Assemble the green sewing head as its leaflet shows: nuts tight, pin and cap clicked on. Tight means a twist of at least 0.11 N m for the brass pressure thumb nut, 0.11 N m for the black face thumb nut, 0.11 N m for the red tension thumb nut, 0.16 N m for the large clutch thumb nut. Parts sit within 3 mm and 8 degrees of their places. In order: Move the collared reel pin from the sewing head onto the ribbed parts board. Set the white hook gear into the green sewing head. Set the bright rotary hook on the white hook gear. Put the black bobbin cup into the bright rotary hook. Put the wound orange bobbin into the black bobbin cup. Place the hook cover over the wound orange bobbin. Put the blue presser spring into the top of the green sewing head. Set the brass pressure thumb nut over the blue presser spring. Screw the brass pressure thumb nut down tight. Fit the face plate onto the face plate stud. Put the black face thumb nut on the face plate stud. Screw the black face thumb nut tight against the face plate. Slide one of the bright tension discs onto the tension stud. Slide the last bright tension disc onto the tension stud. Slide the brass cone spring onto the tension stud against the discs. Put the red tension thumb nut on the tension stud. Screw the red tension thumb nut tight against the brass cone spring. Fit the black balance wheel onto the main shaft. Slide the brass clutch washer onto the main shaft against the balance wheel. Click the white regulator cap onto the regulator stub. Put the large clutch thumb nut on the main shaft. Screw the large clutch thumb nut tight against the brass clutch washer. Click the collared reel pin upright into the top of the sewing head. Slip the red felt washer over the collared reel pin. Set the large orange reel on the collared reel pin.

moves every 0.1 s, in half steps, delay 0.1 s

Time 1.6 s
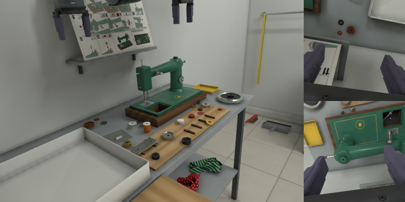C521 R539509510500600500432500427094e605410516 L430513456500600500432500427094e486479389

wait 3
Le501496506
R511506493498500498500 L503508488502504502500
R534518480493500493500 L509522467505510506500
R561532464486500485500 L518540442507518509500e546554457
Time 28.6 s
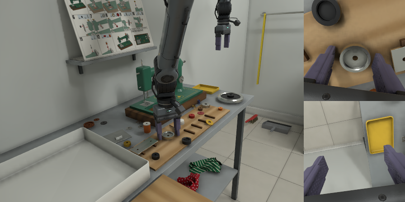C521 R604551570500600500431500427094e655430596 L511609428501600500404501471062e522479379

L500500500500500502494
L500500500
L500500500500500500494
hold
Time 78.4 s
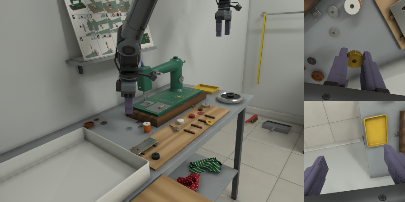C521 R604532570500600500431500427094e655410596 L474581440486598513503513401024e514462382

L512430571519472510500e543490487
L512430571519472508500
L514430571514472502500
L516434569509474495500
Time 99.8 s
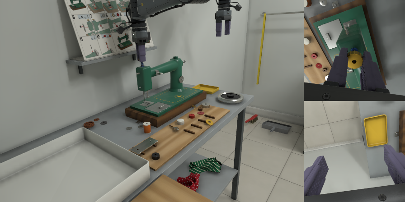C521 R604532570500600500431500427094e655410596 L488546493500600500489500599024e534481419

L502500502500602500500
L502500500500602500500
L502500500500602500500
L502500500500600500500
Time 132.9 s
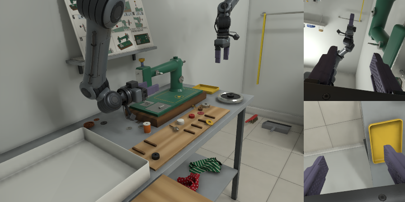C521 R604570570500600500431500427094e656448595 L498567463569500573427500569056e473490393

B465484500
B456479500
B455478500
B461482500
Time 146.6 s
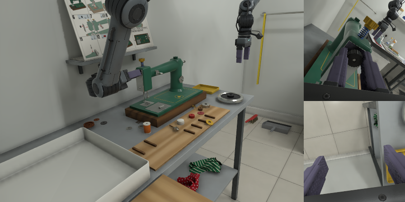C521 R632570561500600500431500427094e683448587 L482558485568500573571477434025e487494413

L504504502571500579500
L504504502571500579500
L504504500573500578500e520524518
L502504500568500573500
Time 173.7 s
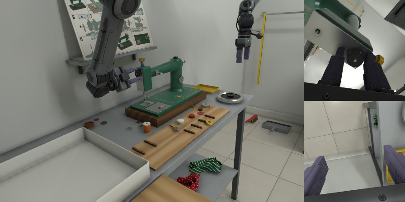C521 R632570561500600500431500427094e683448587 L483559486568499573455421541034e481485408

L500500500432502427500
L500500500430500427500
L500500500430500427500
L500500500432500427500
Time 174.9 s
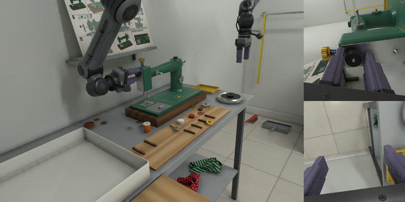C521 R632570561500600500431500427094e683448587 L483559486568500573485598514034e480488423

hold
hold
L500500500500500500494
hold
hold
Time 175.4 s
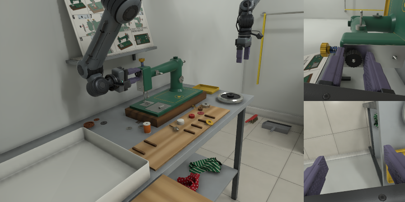C521 R632570561500600500431500427094e683448587 L483559486568500573488599511034e480488423

hold
hold
L500500500500500500494
hold
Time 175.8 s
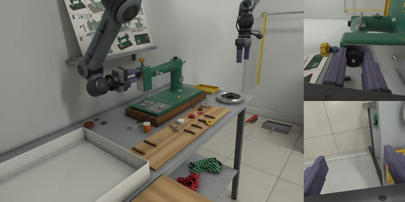C521 R632570561500600500431500427094e683448587 L483558486568500574488599511024e480488423

L500502500500500500494
hold
hold
L500502500516500518500
L500502500544500547500
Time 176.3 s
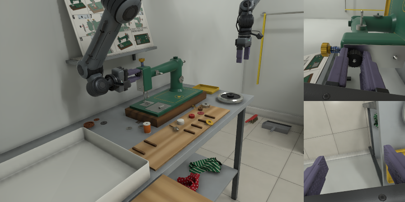C521 R632570561500600500431500427094e683448587 L483558486568500573486598513023e480488422

L500502500562500566500
L500502500566500571500
L502502500568500573500
L502502500568500573500
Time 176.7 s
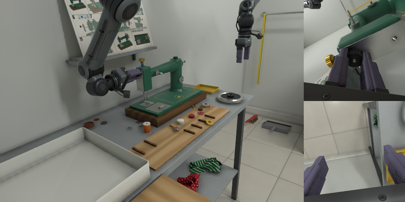C521 R632570560500600500431500427094e683448587 L483559486568499573450572547023e480487417

L502502500567500573500
L502500498566500573500
L502500498568500573500
L502500498568500573500
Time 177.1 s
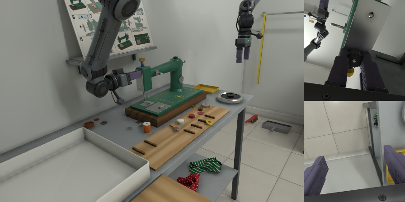C521 R632570561500600500431500427094e683448587 L483559486568500573427495568023e481485410

L502500498568500571500
L502500498568500571500
L502502498568500573500
L502502498568500573500
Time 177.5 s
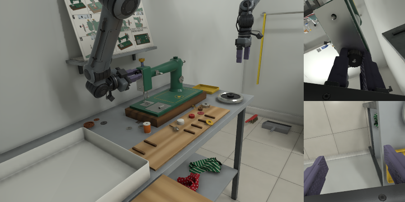C521 R632570561500600500431500427094e683448587 L483559486569500573445435552023e481485408

L504502498566500571500
L504502498566500571500
L504502498568500571500
L504502498568500573500
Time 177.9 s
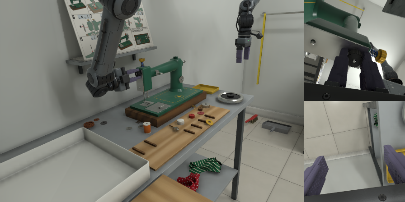C521 R632570561500600500431500427094e683448587 L483558486569500573499400501023e482486408

L504502498568500573500
L504502498566500571500
L502504498566500571500
L502504498568500573500
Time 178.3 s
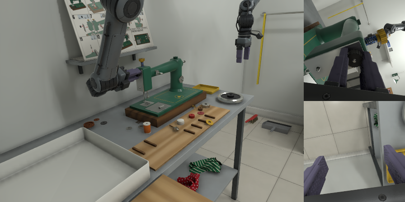C521 R632570561500600500431500427094e683448587 L483558486568500573550427454023e483489410

L502504498568500573500
L502504498566500573500e513518513
L502504498569500575500
L502500500569500575500
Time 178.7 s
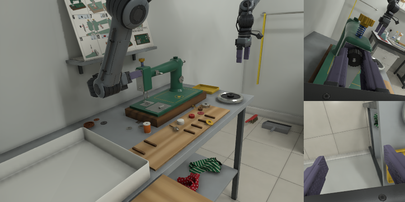C521 R632570561500600500431500427094e683448587 L483559486568500573573493432025e487493413

L502500500553500557494
L502500498525500527500
L502502498507500507504
hold
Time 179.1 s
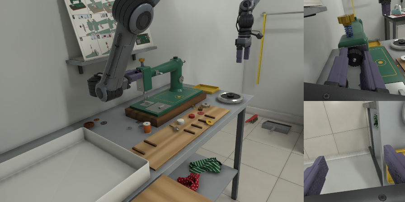C521 R632570561500600500431500427094e683448587 L483559486568501574568537437023e489496415

hold
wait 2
L502502498500500498504
hold
hold
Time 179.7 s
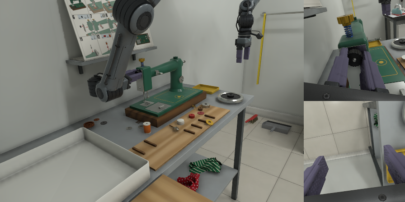C521 R632570561500600500431500427094e683448587 L483559486568500573568538437023e489497415

L502502498528500531500
L502502498551500557500
L502500498539500542500
L504500498516502516504
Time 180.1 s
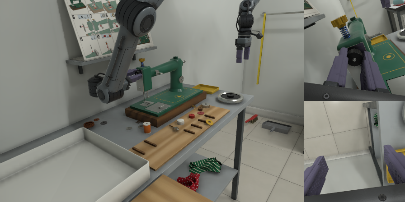C521 R632570561500600500431500427094e683448587 L483559486568500574555566449025e492499417

hold
hold
L504502498500500500500
hold
hold
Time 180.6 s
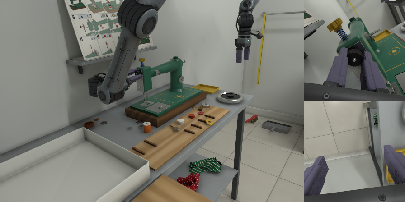C521 R632570561500600500431500427094e683448587 L483559486568500574553569451025e492500417

L504502498500500500513
hold
hold
L498498502
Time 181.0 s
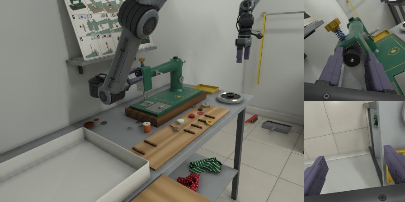C521 R632570561500600500431500427094e683448587 L483559486568500574553569451038e492500417

L491498489
L478500466
L492498443
L528496428e497480438
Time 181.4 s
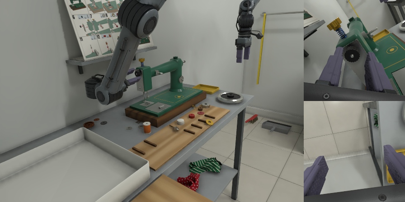C521 R632570561500600500431500427094e683448587 L481558479568500574553570451038e492499412

L556496423e490466427
L566496422e484454431
L566494422e481448440
L566494420e482450448
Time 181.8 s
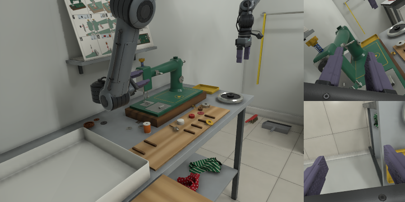C521 R632570561500600500431500427094e683448587 L494557462567500574553569451038e489489397

L568500420e491458455
L566510422e506474459
L560528429
L553552438
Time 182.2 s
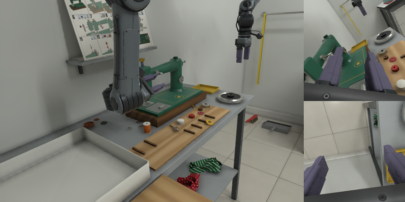C521 R632570560500600500431500427094e683448587 L508560445567500574553570451038e491484388

L543566451
L530568466
L514550480
L505522493
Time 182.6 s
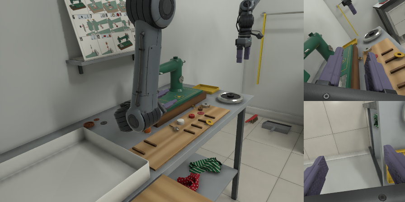C521 R632570561500600500431500427094e683448587 L516573437568500574553569452038e504496386

L500506498498502500500
hold
hold
hold
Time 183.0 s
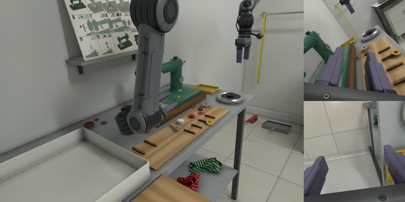C521 R632570561500600500431500427094e683448587 L516574436568500573553569451038e504496387

L500498500
R500490500e500490500 L500490500e502492500
R500474500e500474500 L500474500e502476500
R500460500e502462500 L500460500e500460498
R500452500e504456498 L498450500e494452497
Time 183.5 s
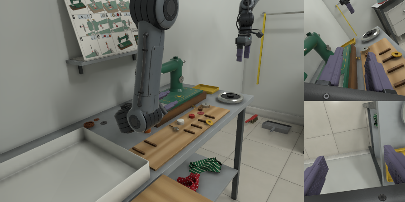C521 R632565561500600500431500427094e683443586 L516570436568500573553569451038e504491387

R500454500e504458498 L498454500e496454496
R498458500e502460500 L500460502e500460500
R500460500e500460500 L502460502e502460500
R502464500e496462502 L502464500e504464502
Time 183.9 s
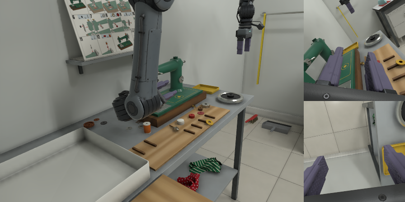C521 R632555561500600500431500427094e684433586 L515560436568500573553569451038e503481386

R500478500e491470505 L500476500e511474505
Le506490503
L500500500
hold
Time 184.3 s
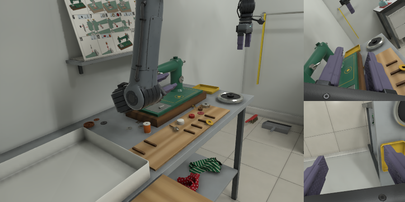C521 R632552561500600500431500427094e683430587 L516556437568500573553569451038e504478387

hold
hold
B501502500
B501507500
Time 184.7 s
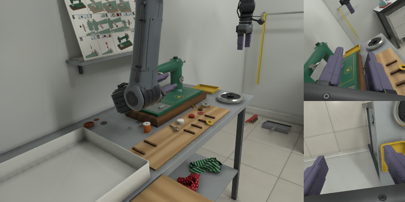C521 R632551561500600500431500427094e683430587 L516556436568500573553569451038e504478387

B502516500
B503526500
B504536500
R498500498 B505544500
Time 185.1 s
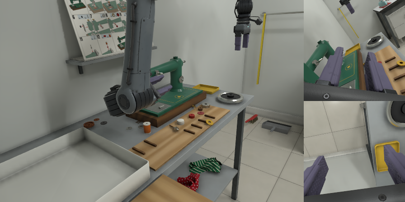C521 R625551555500600500431500427094e678430582 L509556431568500573553569451038e499478383

B506551500
B507556500
B507561499
B508564499
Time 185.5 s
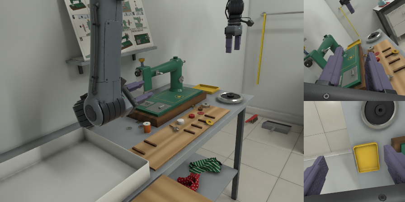C521 R604551538500600500431500427094e655430564 L488556414568500573553569451038e476478364

B508566500
B508566500
B507565500
B507562500
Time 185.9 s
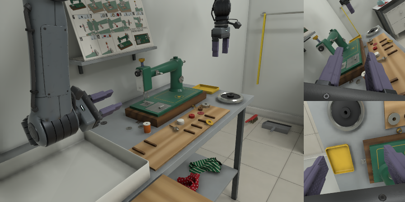C521 R581551519500600500431500428094e633430545 L465556395568500573553569450038e453478345

B507558500
B506552500
B505546500
B505538500
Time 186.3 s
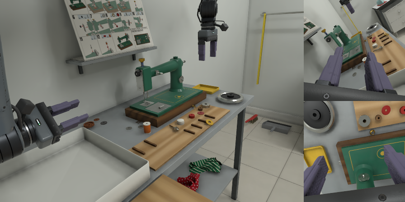C521 R563551503500600500431500428094e614430529 L446556379568500573553569450038e435478330

B504530499
B503521499
B501511500
hold
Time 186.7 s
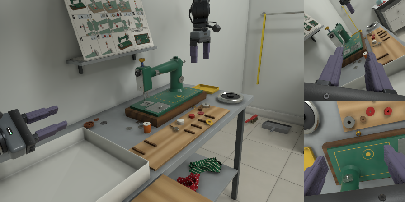C521 R555551497500600500431500428094e606430523 L438555373568500573553569450038e427478324

hold
hold
hold
hold
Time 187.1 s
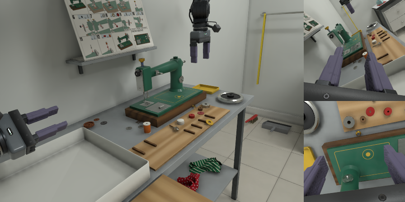C521 R555551497500600500431500428094e607430523 L439556373568500573553569450038e427478324

hold
R495516474502508504460
R490532447507516509460
R487544425510522513460
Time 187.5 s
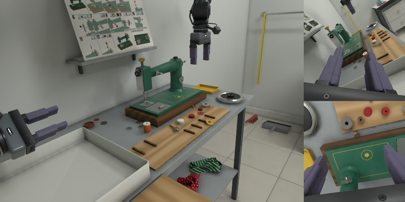C521 R554555491497600502427499432094e604433524 L439556373568500573553569450038e427478324

R486550415512526515500e468574502
R486552413510526515500e474594485
R486550415510526515460e484608464
R486550415510526517472e485622443
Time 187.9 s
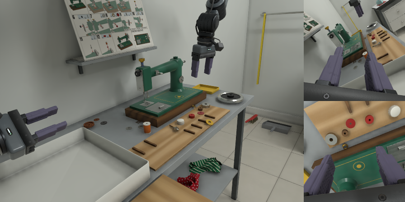C521 R551566473488599511415495448055e598453521 L439556373568500573553569450038e427478324

R486552411508526519500e476628428
R476554416508528519500
R463552424508530521500
R449546437504530518500
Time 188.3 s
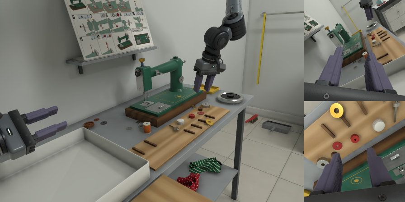C521 R546578454477595521407485466042e591479504 L439556373568500573553569450038e427478324

R436542453499530512500e459562440
R421536475492530503500
R410530486484530498500
R403524501481528496500
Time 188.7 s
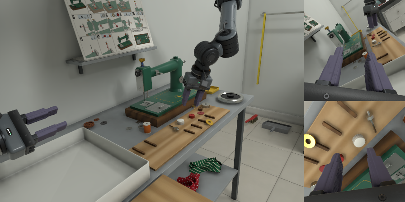C521 R529586447478595521403480490042e584489494 L439556373568500573553569450038e427478324

R403520511483526494500
R399518516485526494500
R399518518485526494500
R399516518485526494500
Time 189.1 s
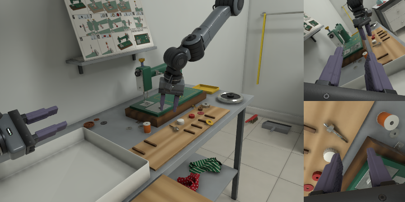C521 R507591450486598513402485513042e582494484 L439556373568500573553569450038e427478324

R399516518487526493500
R397518518487526491500e431536427
R399518518487526491500
R403516517489528491500
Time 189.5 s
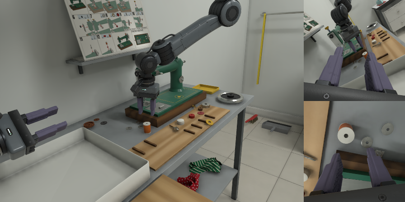C521 R484595453495600505406493534042e568502467 L439556373568500573553569450038e427478324

R413518512491528491500
R434528507493518495500
R460540507498508498500
R485530506500502500500
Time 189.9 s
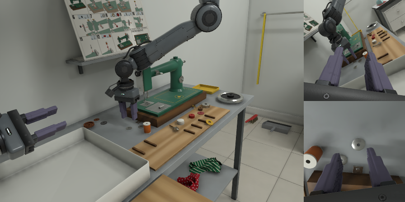C521 R470600455500600500412500547042e552504460 L438556373568500573553569450038e427478324

R494510503
R500500500500500500500
hold
R498502500
R498518502
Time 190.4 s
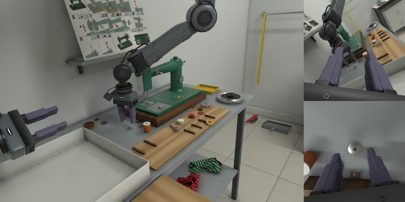C521 R469603455500600500412500547042e548503460 L439556373568500573553569450038e427478324

R498536502
R500538500
R500532498
R500520500
